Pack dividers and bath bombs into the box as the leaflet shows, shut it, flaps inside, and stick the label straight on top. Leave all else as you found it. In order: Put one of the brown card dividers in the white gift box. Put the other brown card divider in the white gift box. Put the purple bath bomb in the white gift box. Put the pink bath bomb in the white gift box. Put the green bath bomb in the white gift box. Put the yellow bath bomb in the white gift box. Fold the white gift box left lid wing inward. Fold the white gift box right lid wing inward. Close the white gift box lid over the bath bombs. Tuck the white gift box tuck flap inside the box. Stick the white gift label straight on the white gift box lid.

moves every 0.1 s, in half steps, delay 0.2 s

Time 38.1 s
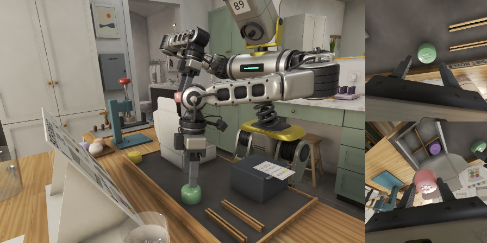C515 R499534450464593491525500403053e489480520 L503577376489599498515500401067e580517376

R470612508500538500500e489554477
R474592506498532501500
R482564504498522501500
R490532503500510500500
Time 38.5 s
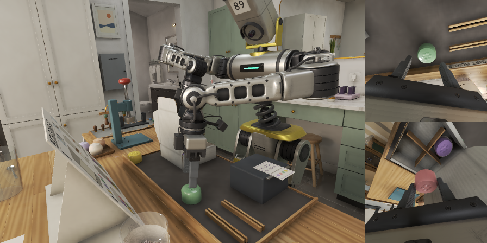C515 R494560452463593504491500400053e486491514 L503577376489599498515500401067e580517376

hold
R500500500500500500500
hold
R499500498500502500500 L500504500
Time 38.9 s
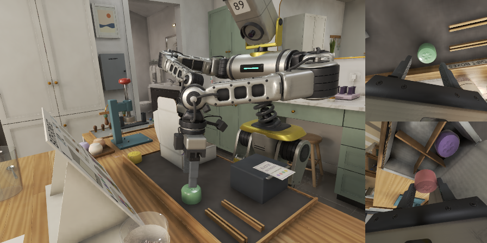C515 R492569453463593507481500402053e485496512 L503577376489599498515500401067e580517376

R488506490500508500500 L500524500
R480516481500512500500 L502544499
R484536486 L501548497
R495554494 L500538500
R500556500 L501520502
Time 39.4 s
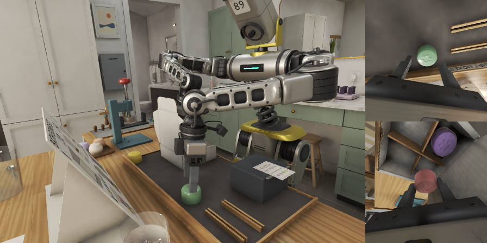C515 R489571451464593509476500403053e486498510 L503582376489599498515500401067e580519376

R500548500e500524491
R497538499499494498500e500516496
R495528498499490498500e500508500
R494516501500494500500e499504503
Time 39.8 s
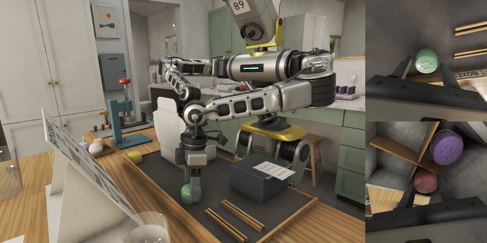C515 R488582450463593510475500403053e486505508 L503587376489599498515500401067e580522377

hold
hold
L500502500
hold
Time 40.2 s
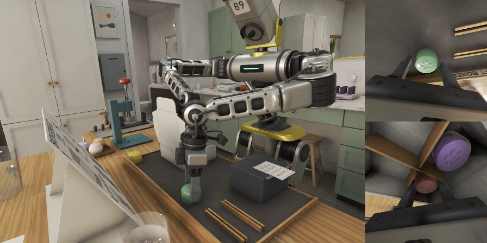C515 R488586450464593507480500402053e485506508 L503587376489599498515500401067e580522377

hold
R500500500500498500510 L500500500500500500495
R500500500500498500503
R500500500500500500500 L500500500500500500495
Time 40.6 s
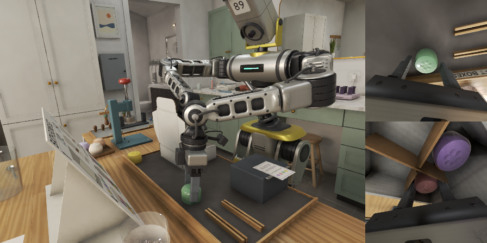C515 R488586450463593508480500402053e485506508 L503587376489599498515500401067e580522377

L500500500500500500495
L500500500500500500495
L500500500500500500495
L500500500500500500495
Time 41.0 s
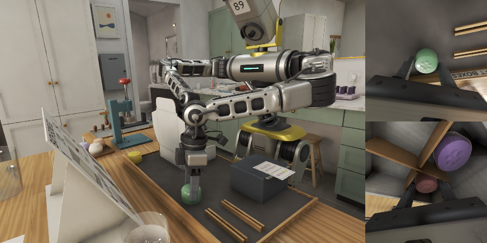C515 R487586450463593507480500402056e485506508 L503587376489599498515500401056e580522377

L500500500500500500495
hold
L500500500500500500495
R500488500 L500488500500500500504
R500466500 L500466500
R504444503500492500500 L507448514500502500500
